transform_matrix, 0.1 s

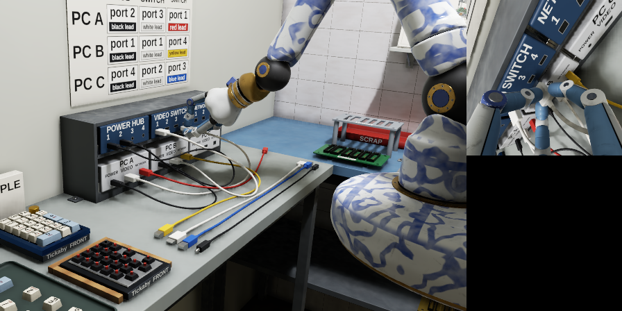R 612 6 118, 80 3 -60, -60 -6 -80, 12, tips 0 -11 142, 16 5 145, -14 4 145. Base. Camera -35 862 383, 50 -82 -29, -84 -54 6
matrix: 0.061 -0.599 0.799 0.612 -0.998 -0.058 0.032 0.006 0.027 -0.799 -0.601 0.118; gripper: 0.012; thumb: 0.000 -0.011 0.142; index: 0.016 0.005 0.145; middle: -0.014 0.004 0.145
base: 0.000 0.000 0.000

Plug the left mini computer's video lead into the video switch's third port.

matrix: 0.060 -0.597 0.800 0.613 -0.998 -0.056 0.034 0.006 0.024 -0.800 -0.600 0.117; gripper: 0.000; thumb: 0.000 -0.008 0.140; index: -0.011 0.000 0.130; middle: 0.013 -0.001 0.128
